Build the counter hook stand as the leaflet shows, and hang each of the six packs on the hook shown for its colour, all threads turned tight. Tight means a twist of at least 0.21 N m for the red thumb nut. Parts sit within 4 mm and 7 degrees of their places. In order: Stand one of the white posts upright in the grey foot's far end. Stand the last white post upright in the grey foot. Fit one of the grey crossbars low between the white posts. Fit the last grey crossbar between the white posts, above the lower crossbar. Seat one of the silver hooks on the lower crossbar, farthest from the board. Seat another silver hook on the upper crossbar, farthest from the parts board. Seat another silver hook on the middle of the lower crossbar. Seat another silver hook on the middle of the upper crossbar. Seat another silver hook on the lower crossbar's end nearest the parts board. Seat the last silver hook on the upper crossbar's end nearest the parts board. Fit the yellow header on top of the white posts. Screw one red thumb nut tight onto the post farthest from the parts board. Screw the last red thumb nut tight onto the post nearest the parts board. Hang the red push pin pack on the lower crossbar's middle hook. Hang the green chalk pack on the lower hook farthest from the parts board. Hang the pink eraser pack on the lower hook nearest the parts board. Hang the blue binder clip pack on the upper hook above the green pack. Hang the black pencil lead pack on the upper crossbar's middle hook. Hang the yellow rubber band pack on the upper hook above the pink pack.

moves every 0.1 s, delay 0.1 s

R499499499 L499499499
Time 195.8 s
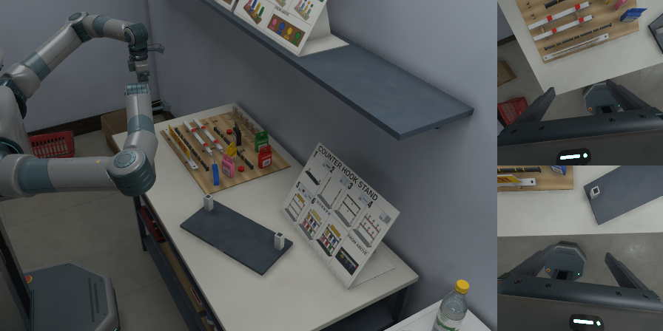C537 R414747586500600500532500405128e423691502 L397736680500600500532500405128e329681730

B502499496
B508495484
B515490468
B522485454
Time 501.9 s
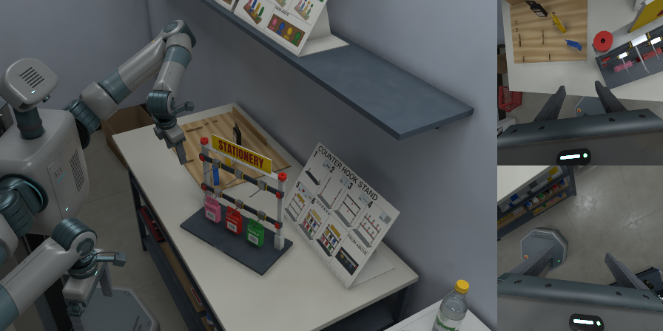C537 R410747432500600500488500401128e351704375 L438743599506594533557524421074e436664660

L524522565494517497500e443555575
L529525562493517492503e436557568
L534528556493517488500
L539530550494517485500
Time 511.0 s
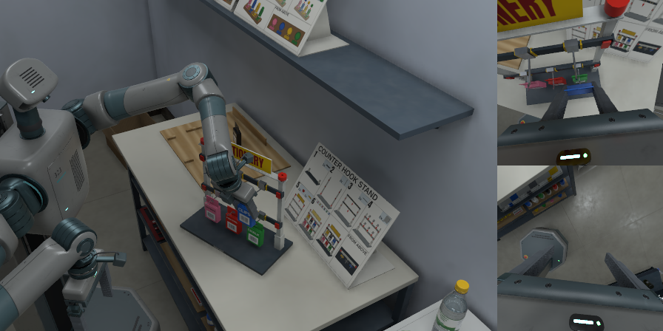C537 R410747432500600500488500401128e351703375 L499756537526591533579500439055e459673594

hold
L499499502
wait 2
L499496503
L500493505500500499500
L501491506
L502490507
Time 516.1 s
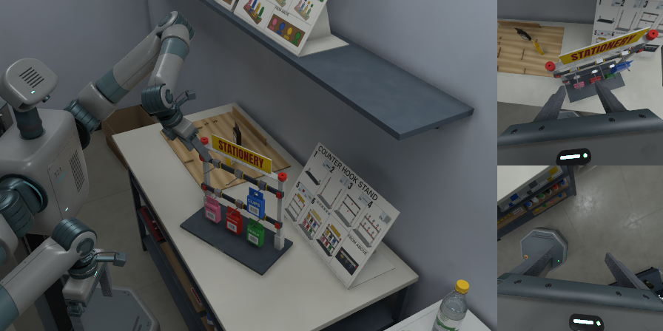C537 R410747432500600500488500401128e352703375 L460720569536589529567497425074e440646630

L483488569501505500500e468512572
L488495571501505499500e467522573
L492500572501505499500e466530573
L496505572501505499500e464538571
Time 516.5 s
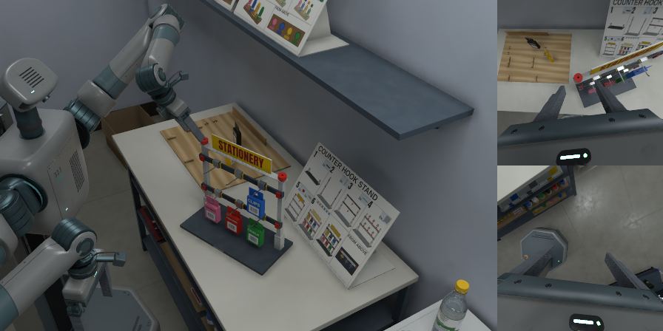C537 R410747432500600500488500401128e351703375 L455717594539588526561496421074e426651661

L500509571502505499500e463545569
L503514570502505499500e461551565
L506517569502504499500e459555560
L509520567501505499500e457559554
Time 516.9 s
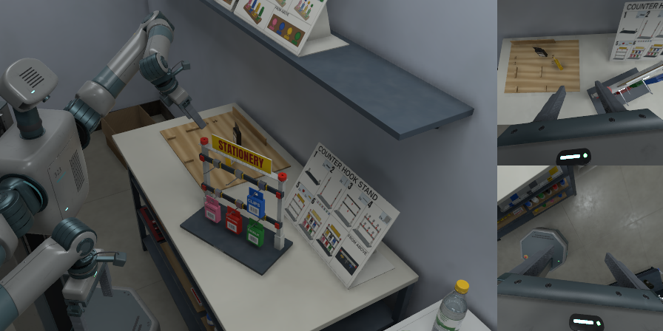C537 R410747432500600500488500401128e351704375 L455720614542587525556497418074e416662678

L511523566502505499500e455560549
L514525565502505498500e453560543
L515527564502505498500
L517528563502505498500
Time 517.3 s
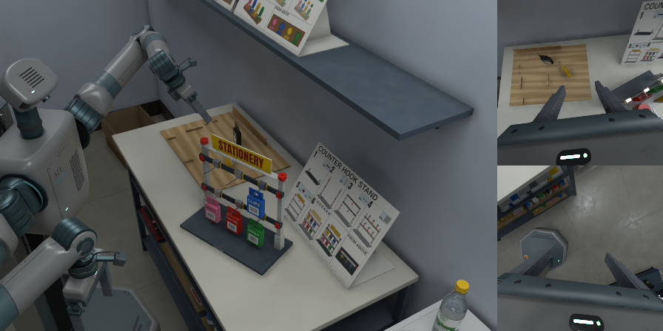C537 R410747432500600500488500401128e351704375 L460728635544587523551497414074e401682696

L518530562502505498500
L519531561502505498500
L520532560502504498500
L521532559502504497500
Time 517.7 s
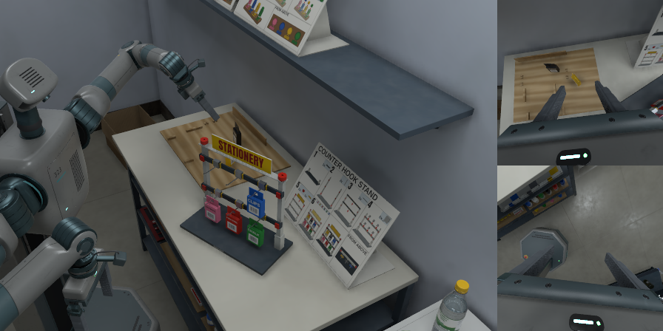C537 R410747432500600500488500401128e352704375 L466738656547586522546497411074e385701705

L522533558502505497500
L523534558502505497500
L524535557502505497500e474523502
L524536557502505497500
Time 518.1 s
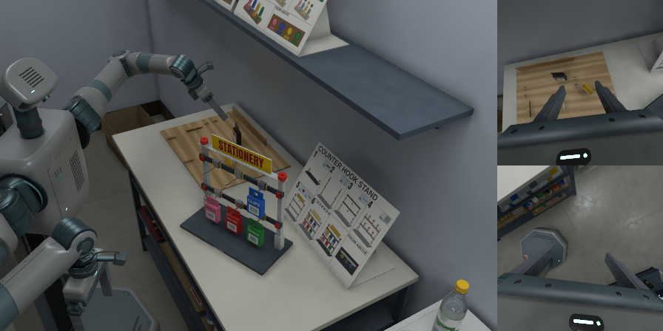C537 R410747432500600500488500401128e352704375 L473749675550585520541498409074e373712707

L524537555502505497500
L524538554502505498500
L524539552502505498500
L521539547502504497500
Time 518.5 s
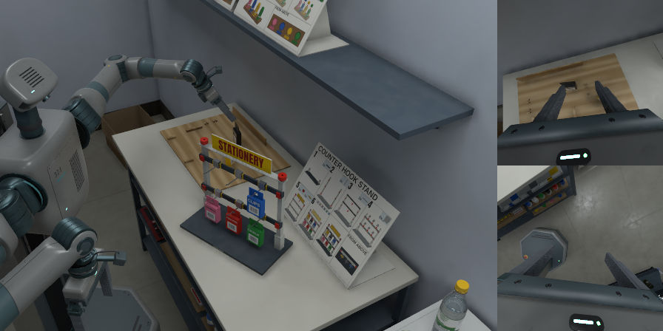C537 R410747432500600500488500401128e352704375 L481762693552583518535499406074e367717708

L518538540
L512532528501502498500e504502499
L508524517
L504514508
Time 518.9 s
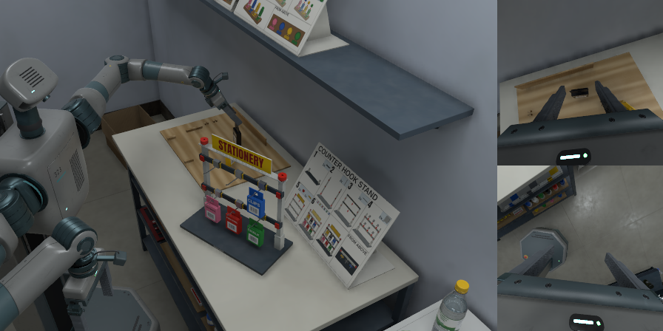C537 R410747432500600500488500401128e352704375 L487774705554582517532499405074e366717708

hold
hold
hold
hold
hold
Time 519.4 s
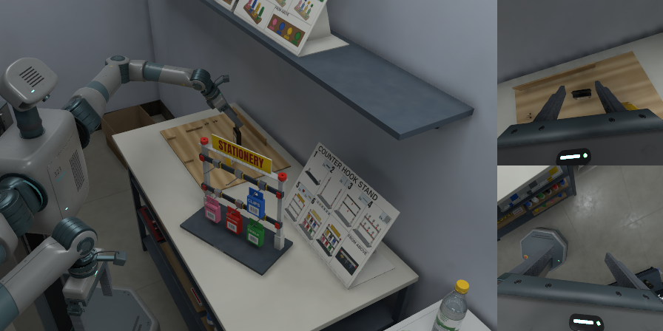C537 R410747432500600500488500401128e352703375 L488777706555582517532499405074e367717708

hold
L500498498
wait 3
L499499499
hold
hold
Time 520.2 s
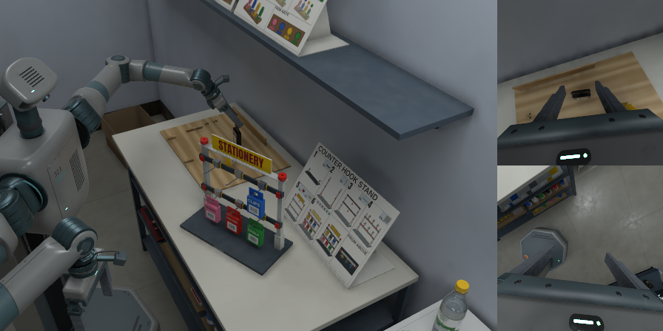C537 R410747432500600500488500401128e352703375 L488777706555582517532499405074e367717708

L499505500
L498512500
L498521500
L498526500
L499529500
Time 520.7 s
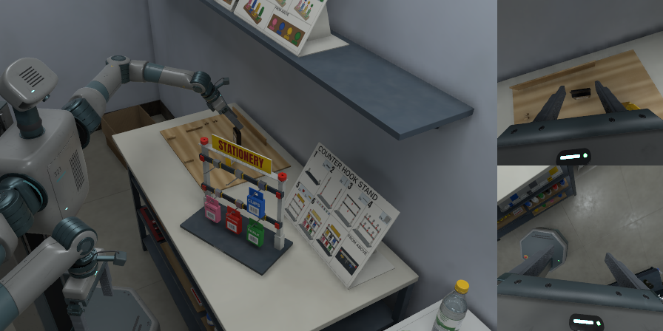C537 R410747432500600500488500401128e352703375 L488781706555582518532499405074e367717708

L499530500e510491501
L499528500e510492499
L499524499500500500500
L499515499
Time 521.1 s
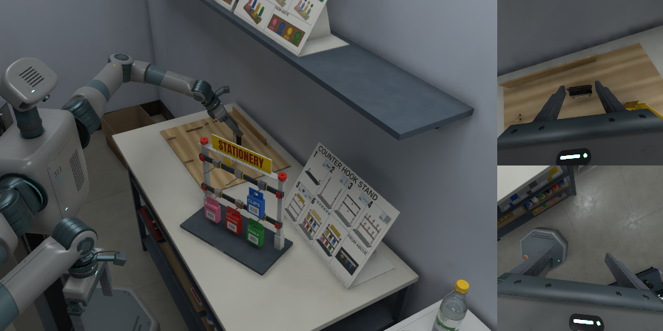C537 R410747432500600500488500401128e352703375 L487791706554582518532499405074e369715708

hold
hold
L499499500500500500497
L499499500
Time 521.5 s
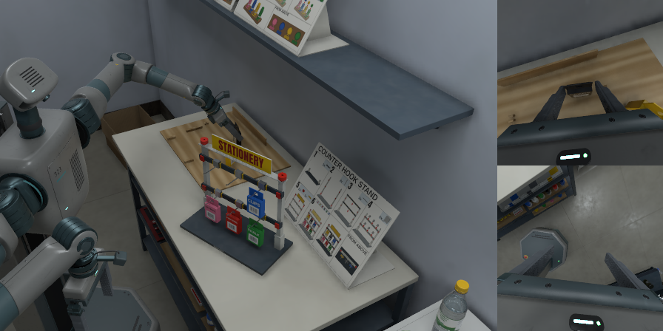C537 R410747432500600500488500401128e352703375 L487795706555582518532499405074e370714708

hold
L499499500500500500497
hold
L499499500500500500497
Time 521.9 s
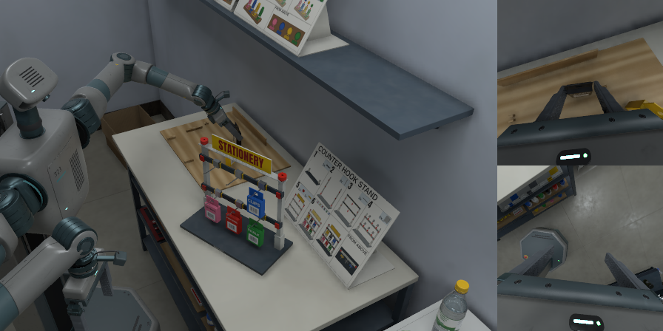C537 R410747432500600500488500401128e352703375 L487795706554582518532499405068e370714708

hold
L499499500500500500497
hold
L499499499500500500497
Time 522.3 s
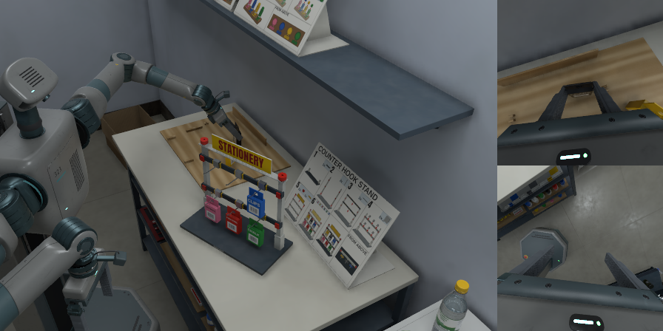C537 R410747432500600500488500401128e352703375 L487795706554582518532499405062e370714708

hold
L499498499500500500497
hold
L499498500500500500497
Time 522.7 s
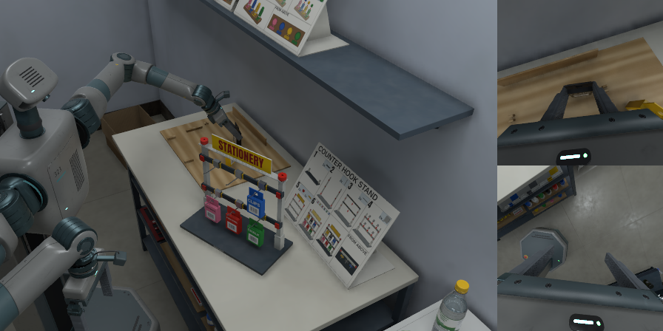C537 R410747432500600500488500401128e352703375 L487795706554582518532499405056e371714708

hold
hold
L499497500
L499490500
L499480499
